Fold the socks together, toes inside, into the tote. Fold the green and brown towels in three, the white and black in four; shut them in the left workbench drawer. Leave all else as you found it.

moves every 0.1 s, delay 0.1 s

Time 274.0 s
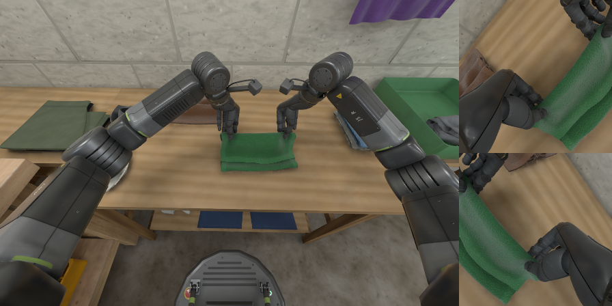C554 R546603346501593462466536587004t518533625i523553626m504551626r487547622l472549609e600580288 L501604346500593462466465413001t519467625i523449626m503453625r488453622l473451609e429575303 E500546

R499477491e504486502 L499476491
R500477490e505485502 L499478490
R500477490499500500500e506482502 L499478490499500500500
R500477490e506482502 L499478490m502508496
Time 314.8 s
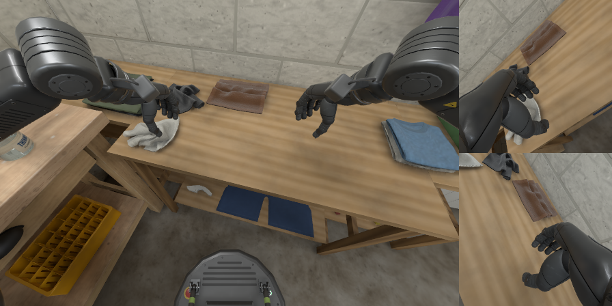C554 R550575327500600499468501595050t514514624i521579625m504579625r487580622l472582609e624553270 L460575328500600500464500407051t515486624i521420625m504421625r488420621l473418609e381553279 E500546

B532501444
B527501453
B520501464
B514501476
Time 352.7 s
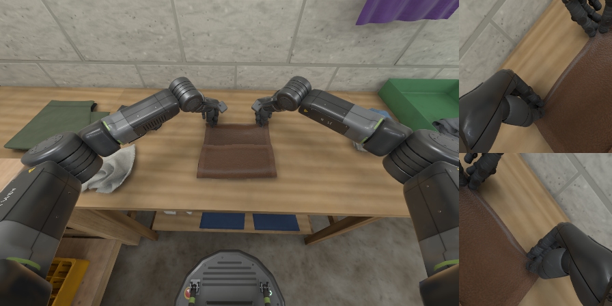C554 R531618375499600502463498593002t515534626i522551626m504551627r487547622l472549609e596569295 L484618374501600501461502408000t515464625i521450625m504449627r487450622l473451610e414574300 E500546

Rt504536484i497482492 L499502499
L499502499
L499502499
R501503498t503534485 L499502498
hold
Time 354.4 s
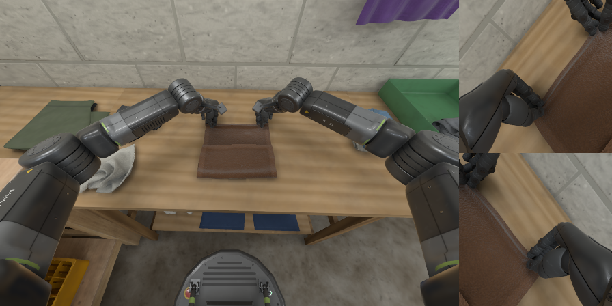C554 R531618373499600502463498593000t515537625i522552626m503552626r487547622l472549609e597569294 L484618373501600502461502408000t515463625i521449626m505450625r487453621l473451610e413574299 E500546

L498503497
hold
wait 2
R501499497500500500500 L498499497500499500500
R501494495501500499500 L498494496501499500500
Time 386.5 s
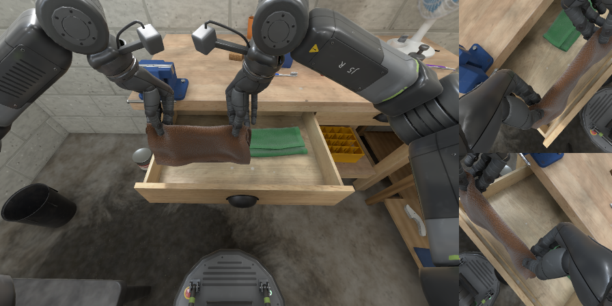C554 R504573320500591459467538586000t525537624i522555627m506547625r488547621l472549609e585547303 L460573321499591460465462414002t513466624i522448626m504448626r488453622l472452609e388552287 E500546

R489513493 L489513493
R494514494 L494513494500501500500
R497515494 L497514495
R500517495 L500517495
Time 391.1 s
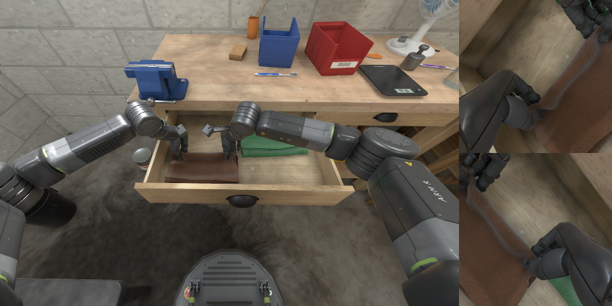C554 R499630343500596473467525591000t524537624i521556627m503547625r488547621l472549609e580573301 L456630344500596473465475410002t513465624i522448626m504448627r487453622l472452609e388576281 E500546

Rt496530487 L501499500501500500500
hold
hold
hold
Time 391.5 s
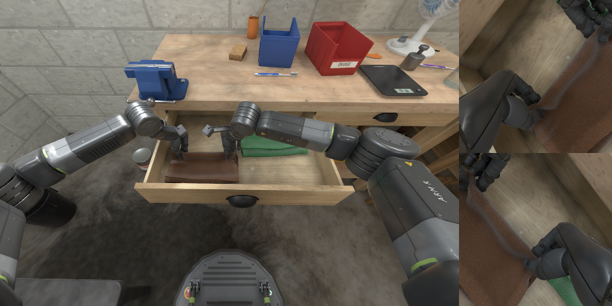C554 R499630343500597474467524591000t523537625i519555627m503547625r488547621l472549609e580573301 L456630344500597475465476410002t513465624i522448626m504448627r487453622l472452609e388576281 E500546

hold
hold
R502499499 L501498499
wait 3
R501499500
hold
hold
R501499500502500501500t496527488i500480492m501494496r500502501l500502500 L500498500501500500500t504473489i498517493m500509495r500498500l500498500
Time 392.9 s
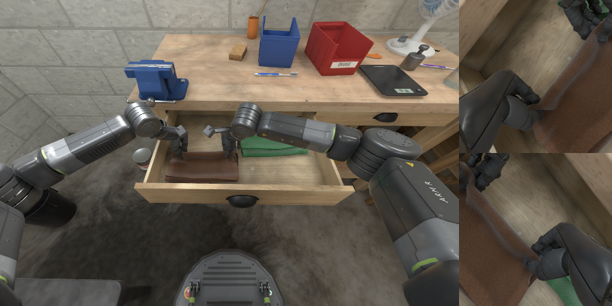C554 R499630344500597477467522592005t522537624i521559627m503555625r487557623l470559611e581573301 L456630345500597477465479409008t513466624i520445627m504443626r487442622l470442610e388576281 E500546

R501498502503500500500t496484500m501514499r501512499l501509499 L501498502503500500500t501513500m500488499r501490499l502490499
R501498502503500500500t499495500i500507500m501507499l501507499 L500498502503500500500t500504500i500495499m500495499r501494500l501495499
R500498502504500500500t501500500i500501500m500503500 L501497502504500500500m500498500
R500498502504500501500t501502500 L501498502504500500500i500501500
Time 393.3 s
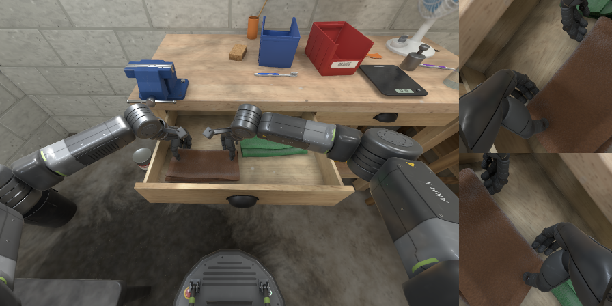C554 R499630346500598481467518593048t514515624i520578625m504577625r488578622l471576610e581573301 L456630346500598481465482408047t515484624i521422625m504423625r487424622l472422609e388577280 E500546

R500498502504500501500 L501498502504500500500
R501498502503500500500 L501498502503500500500
R501498502504500500500 L501497502504500500500
R501498502504500500500 L500498502504500500500
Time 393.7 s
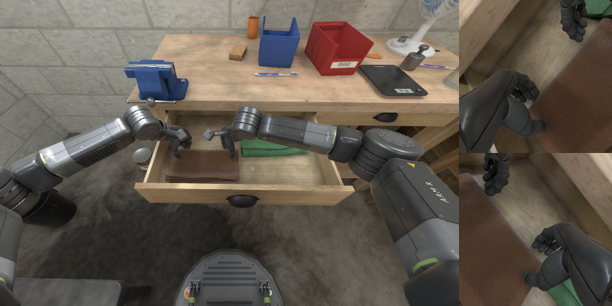C554 R499629347500599486467513593046t515517624i521577625m504577625r488578622l472580609e581574300 L456629347500599486465487407046t515484624i521423625m504423625r488422622l472420609e387577280 E500546

R500498502504500500500 L500498502504500500500
R500498502503500500500 L500498502503500500500
R500498502503499500500 L501498502503500500500
hold
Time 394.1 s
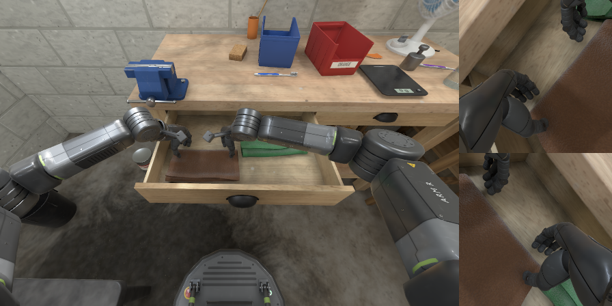C554 R499629348500600491467508594046t515517624i521577625m504577625r488578622l472580609e582574300 L456629349500600491465492407046t515484624i521423625m504423625r488422622l472420609e387577279 E500546

R501499500501500500500
hold
hold
hold
R501493499502500500500 L501493500502500500500
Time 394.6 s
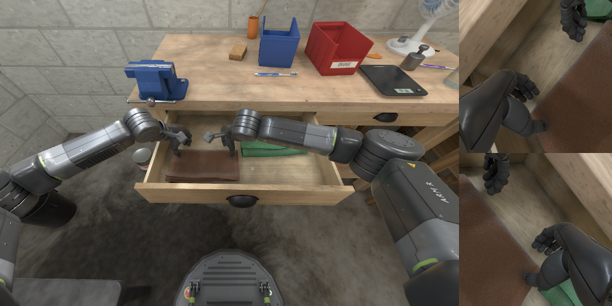C554 R499629349500600493467507594046t515517624i521577625m504577625r488578622l472580609e582574300 L456629349500600493465493407046t515484624i521423625m504423625r488422622l472420609e387577279 E500546

R502486500503500500500 L502486500503500500500
R503478500504500501500 L503477501504500500500
R504474500504500500500 L504474501504500500500
R503476500504500500500 L504476501504500500500
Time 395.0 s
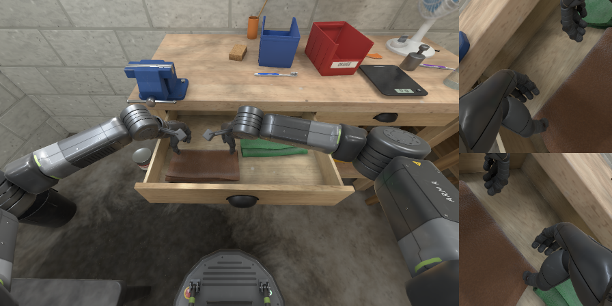C554 R500624349499600497467503594046t515517624i521577625m504577625r488578622l472580609e583572300 L456624350500600496465497406046t515484624i521423625m504423625r488422622l472420609e386576279 E500546

R502481501504500500500 L503482501504500500500
L501490500
R501496499
hold
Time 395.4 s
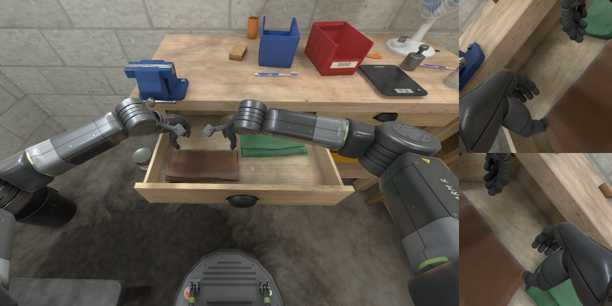C554 R500618350500600501467499594046t515517624i521577625m504577625r488578622l472580609e584569301 L457618350500600501465501406046t515484624i521423625m504423625r488422622l472420609e386575279 E500546

L501499499
hold
R506499500t500505500i500495500m500495500r500495500l500494500 L506499499t500495500i500504500m500505500r500506500l500506500
R516499501 L516499500
R529498502r500495500l501494500 L529498502t500495500i500504500m500505500r500506500l500506500e518502518
R540498502t500504500i500496500m500496500r500496500l501497500 L540498503t500496500i500504500m500504500r500503500l500503500
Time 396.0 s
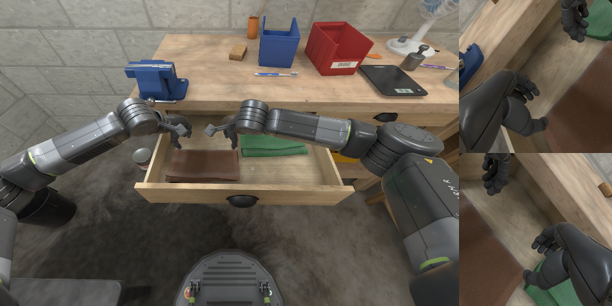C554 R502618350500600501467499594039t515520624i521574625m504574625r488574622l472575609e586569300 L459618350500600501465501406040t515481624i521425625m504427625r488427622l472425609e387575280 E500546

R547498503500499500500t500499500i501500500m501500500r500497500 L546497504500501501500t500496500i500504500
R550498503t501507499i500496500m500498500l500499500 L549499503t500499500i500499500m501500500
R549498504t500501500i500498500m500498500 L549498504t501492499i500503500m500502500
R549498504t500506499i500497500m500498500 L549498503t500499500i500501500m500501500
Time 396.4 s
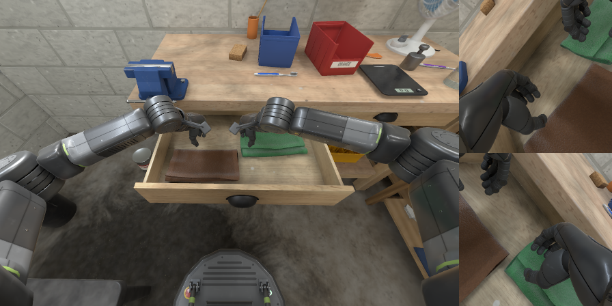C554 R518617351500600501466499594034t515522624i521571625m504572625r488570622l473572609e599567293 L475618352499600500464500407032t515476624i521429625m504430625r488430622l472428609e398577289 E500546

R548498503499499500500t501515496i500492498m500495499 L548498504500501500500t500494499i500503500e539501521
R548498503t500503500i500498500m500499500 L547498504t499503500e539499519
R548498504t500496501i500502500m500501500 L547498504e541499518
R548498504m500502501 L547498503e542500515
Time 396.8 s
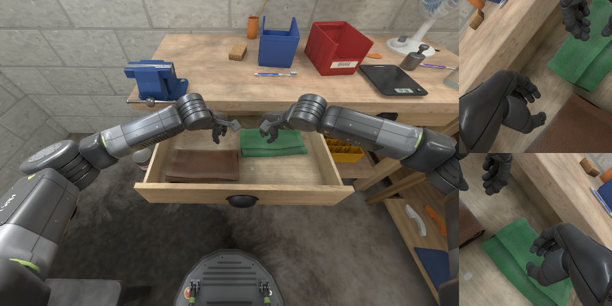C554 R537617353500600500465500594017t516534622i521564624m504567625r488570622l473572609e611565284 L494618354499600500463499407026t515472624i521431625m504431625r488430622l472428609e413578298 E500546

R549498504500499500500 L548499503500501500500
R548497504 L548498503i500499500
R542498502 L542498503
R533498502 L532498502
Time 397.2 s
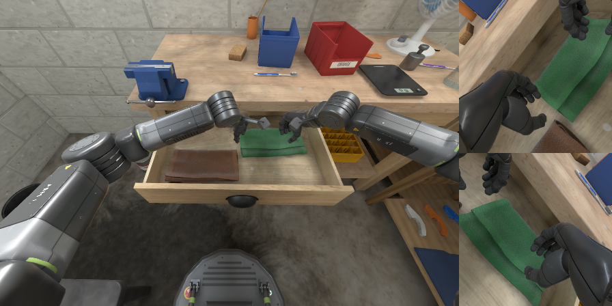C554 R556617354499600500464500593029t515525624i521569625m504569625r488570622l473572609e620562275 L512617355499600499462499407029t515476624i521431625m504431625r488430622l472428609e430578303 E500546

R520498501 L518498502
L508499500
R501499499
hold
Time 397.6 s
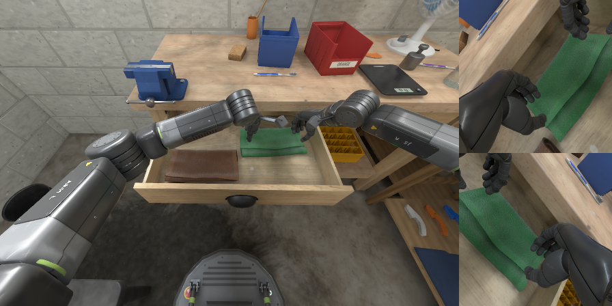C554 R565617355499600500464500593029t515525624i521569625m504569625r488570622l473572609e622561271 L521617356499600499462499407030t515476624i521430625m504431625r488430622l472428609e438577304 E500546

hold
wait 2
R498498499
R497498499 L498498499
hold
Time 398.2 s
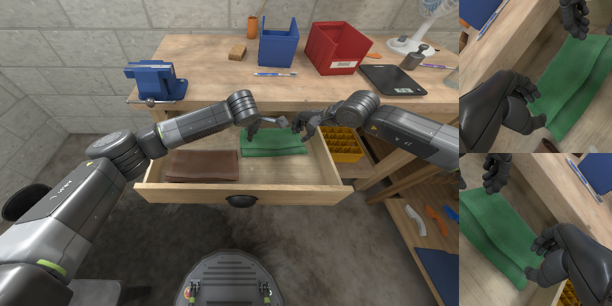C554 R565617355500600500464500593029t515525624i521569625m504569625r488570622l473572609e623561271 L521617356499600500462499407030t515476624i521430625m504431625r488430622l472428609e438577304 E500546

hold
hold
R499501503 L499501502
R499503507 L498503504501501499500
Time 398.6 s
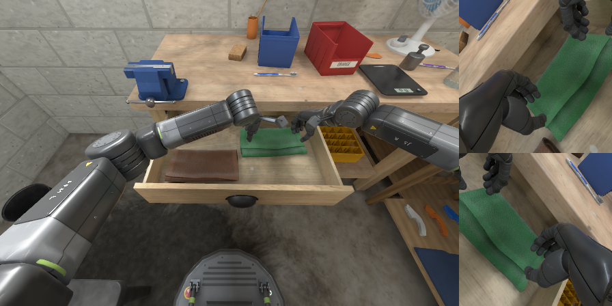C554 R565617355500600500464500593029t515525624i521569625m504569625r488570622l473572609e622561271 L521617356499600500462499407030t515476624i521430625m504431625r488430622l472428609e438577304 E500546

R498507511 L498507507
R498509513501499500500 L498508508
R498511512 L498510507501500499500
R499511510 L498511505
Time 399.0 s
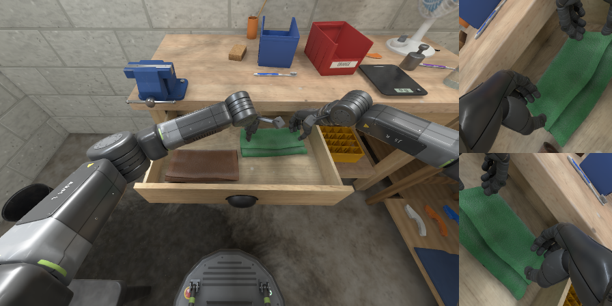C554 R564620360499600500463500593029t515525624i521569625m504569625r488570622l473572609e620563274 L521620359500600500461500408030t515476624i521430625m504431625r488430622l472428609e438578304 E500546

R499512506501500500500 L498512503501500499500
R499513503 L499513502
R499514500 L499514500e501504498
R499514500501500500500 L500515499
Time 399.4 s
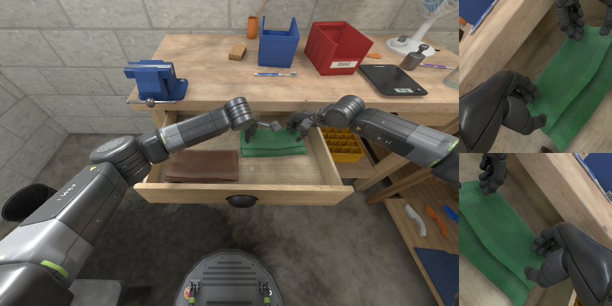C554 R564625362499600501463499593029t515525624i521569625m504569625r488570622l473572609e619565275 L520625360501600501461501408030t515476624i521430625m504431625r488430622l472428609e438581303 E500546

R499512499 L499512499
R499509499 L499509499
R499504499 L499504499
hold
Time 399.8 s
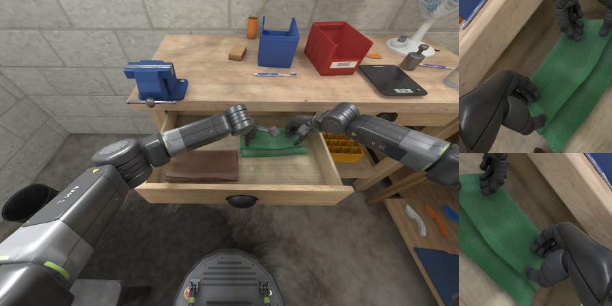C554 R564630362499600501463498593029t515525624i521569625m504569625r488570622l473572609e618567276 L520630360501600501461501408030t515476624i521430625m504431625r488430622l472428609e439583302 E500546

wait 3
R500500499 L499500499
hold
R500501499 L499501499
R499501499 L499501499
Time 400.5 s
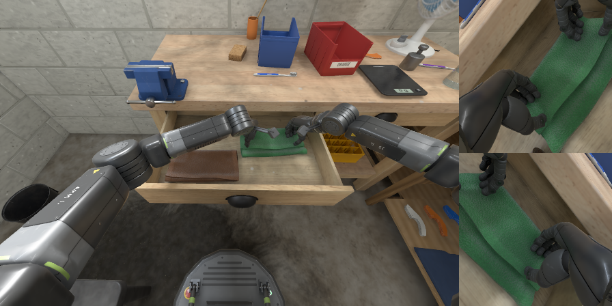C554 R564631362499600502463498593029t515525624i521569625m504569625r488570622l473572609e618568276 L520631360501600501461502408030t515476624i521430625m504431625r488430622l472428609e439583302 E500546

R499502499
L499501499
Rt499499501 Lm500499500
Ri500500501 Li500501501
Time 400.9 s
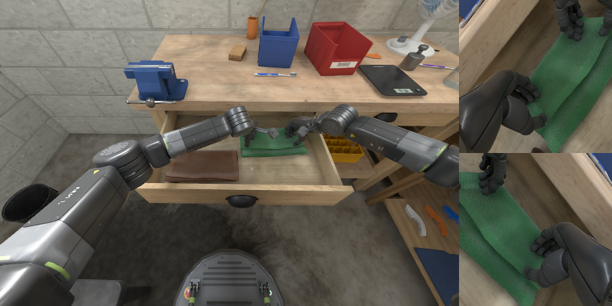C554 R564631362499600502463498593029t515525624i521569625m504569625r488570622l473572609e618568276 L520631360501600501461502408030t515476624i521430625m504431625r488430622l472428609e439583302 E500546

Li500499500r500502500l501502500
Lt501495500i500502500m500502500r500506500l501506500
Rt500503500i500497500m500497500r500497500l500497500 Lt501488498i500505499m500504500
R499500500t500506500i500494500m500495500r500495500l500495500 L500500500t502480495i499510498m500506499l500504500
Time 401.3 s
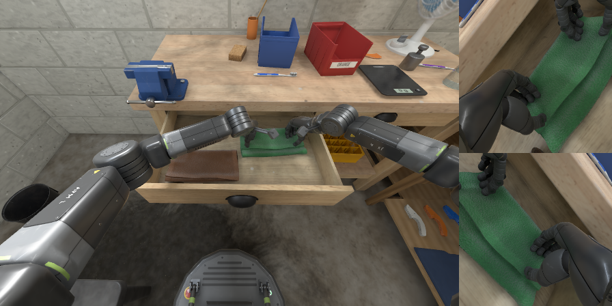C554 R564631363499600502463498593029t515525625i521569626m504569625r488570622l473572609e618568276 L520631361501600501461502408028t515474624i521431625m504431625r488433622l473431609e439583302 E500546

Ri500494500m500495500r500495500l500495500 L500500501t502475491i499514496m500508498r500503499l500503500
R499500501t500506500i500493500m500495500r500495500l500495500 Lt502479492i499513496m500508498r500504500l500503500
Rt500507500i500493500m500495500r500495500l500495500 L499499501m500507498l500504500
R499501500t500507499i500492499m500494499r500495500l500495500 L499499501i500511497r500504500
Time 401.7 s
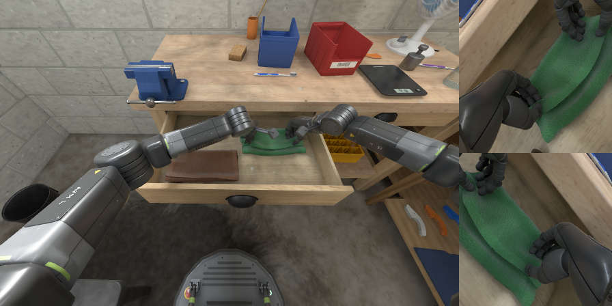C554 R564632363499600502463498593019t515530625i521563626m504564626r488564622l472566609e617568276 L521632361501600501461502408003t516456620i521438624m504438624r487437622l473435609e439583302 E500546

R499501500t500507499i500492499m500494500r500495500l500495500 L500500501t501488495m500506498l500503500
R499501500t500508499i500492499m500494500r500495500l500495500 Lt501487495i500512497r500503500l500503500
R499500501i500493499m500495500r500495500l500495500 L500500501m500506498r500503500
Rt500502499i500492499m500494499r500494500l500495500 Lt501486494i499513496r500503500l500502500
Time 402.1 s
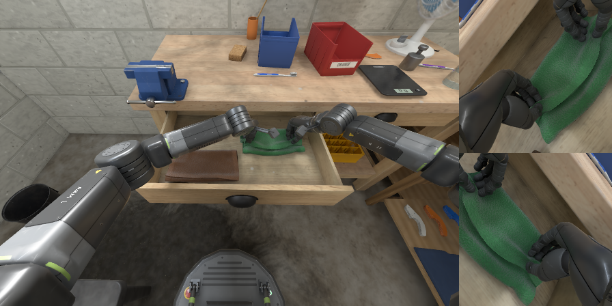C554 R564632364499600502463498593009t515534625i521557626m504558626r488558622l472560609e617568277 L521632361501600501461502408002t517456620i521439624m504440624r487440622l473439609e440583302 E500546

R499501500i500492499m500493499r500494500l500495500 Lt501485493m501506498r500503499l500502500
R499501500i500492498m500493499r500494500l500495500 L499501501
R499501500m500493499r500494500l500495500 Lt501484493i500513495
R499501500i499497499m500493499r500495499l500495500 L500500501m500506498r500502500l500501500
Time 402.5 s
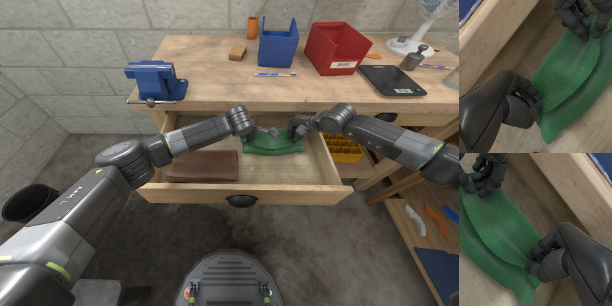C554 R564631364499600502463498593005t516531625i522550625m504553626r487551622l472553609e617568277 L521632362501600501461502408001t517456621i521439625m504441624r487443621l472441609e440583302 E500546

R499501500t500510498i499495499m500497499 L500500501
R499501500t501521494i499490496m501495497 Li499514495l500501500
Rt503531488i498485493m501493495r500499500l501499500 L500500501t501483492m501506498
R499501501t503533486i497483492m501492495 Lr500501500
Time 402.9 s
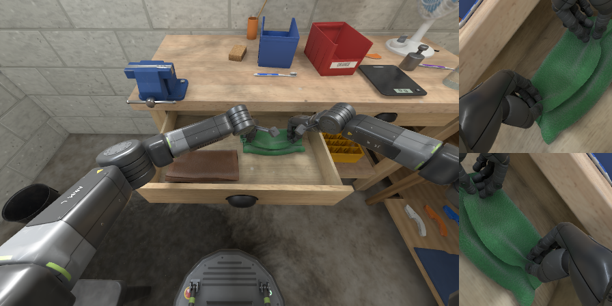C554 R564632365499600502463498593003t516532625i522549625m504551626r487548621l472549609e616568278 L521632363501600501461502408001t517456621i522439625m504442624r487444622l472442609e441583302 E500546

Rt502533486m501491495 L500500501l500501500
Lm500506498
R499500500 Lr500501500
Li499515495m500507498
hold
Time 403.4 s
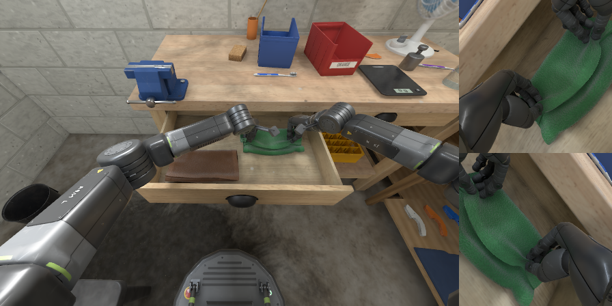C554 R563632365499600502463498593002t516533625i522548625m505551625r487547622l473549609e616568278 L522632363501600501461502408001t517457621i522440625m504443625r487445622l472443609e441583302 E500546

Lt501482492r500501500
R499499499501500500500 L499500499501501500500m500507497r500502500l500501500
R499497498503500500500 L499498498503501500500t501481491i498515494
R499495497505500500500 L499495497505500500500
R499492496506500499500 L499492496507499500500
R499490496507500499500 L499490496508499500500i500516494
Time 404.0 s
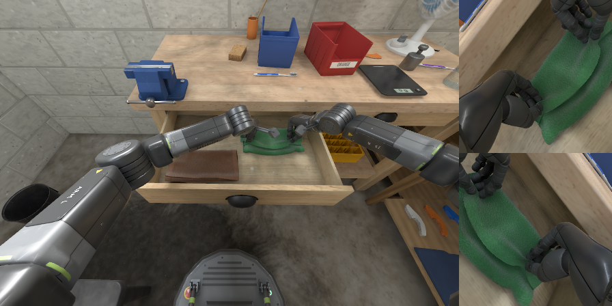C554 R564631365499600505463496593002t516533625i522549625m505551625r487547622l473549609e617568277 L521631363501600504461504408000t517457621i520440625m503443625r487447622l472444609e440583302 E500546

R499489496508500500500 L499489496508500500500
R499490496508500500500 L499490496507500500500
R499492497506500500500 L500492496506500500500
R499494498504500500500 L500495497l500501500
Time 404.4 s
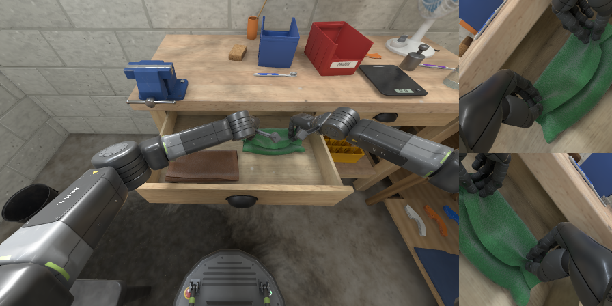C554 R563628364500599514463487592001t516533625i522549625m505551625r487547622l473549609e620568273 L521628362501599514461514409000t517456621i521440625m503443625r487447622l472444609e438584301 E500546

hold
hold
hold
R499499497 L499499497
R500499494499501500500 L499499495
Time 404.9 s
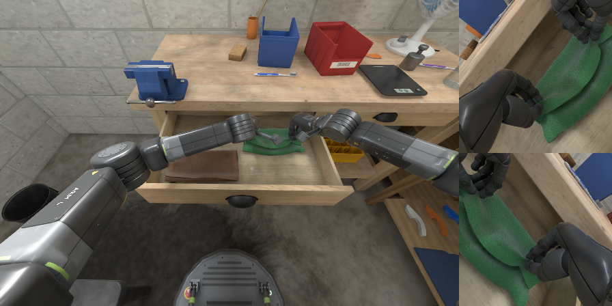C554 R563626363500598518463484592001t516534625i522549625m505551625r487547622l473549609e620568272 L521627361501598517461516409000t517456621i521440625m503443625r487447622l472445609e437584301 E500546

R500500492 L498500492
R500500491499500499500 L498500491499500501500
R499500490499500499500 L498501490
R500500489 L499500490498500500500
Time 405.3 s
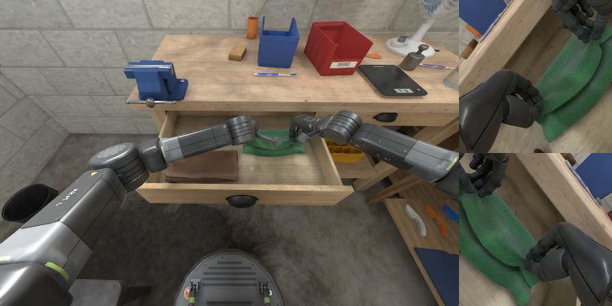C554 R563627361500599516464485592001t516534625i522549625m505551625r487547622l473549609e621568271 L521627359500599517461516409000t517456621i521440625m503443625r487447622l472445609e436585301 E500546

R500500489498500500500 L498501489
R500500490 L499500490499500500500
R500499492 L499500491499500500500
R499499494499500500500 L499499494
